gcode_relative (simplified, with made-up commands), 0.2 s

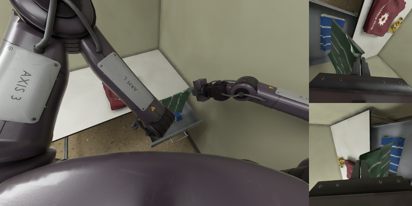R 529 -217 1081, 63 30 -72, -65 -31 -70, 3. L 419 17 1081, 73 1 -69, 57 56 60, 3. Base. Head 0 57. Camera 125 -3 1567, 54 0 -84, 0 -100 0

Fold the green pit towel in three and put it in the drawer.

T1 G91 G1 X-10.5 Y-8.6 Z-11.6 A-0.4 B1.4 C0.0 S5.4
T2 G91 G1 X-10.0 Y-8.9 Z-11.2 A-0.8 B1.3 C-0.3 S5.8
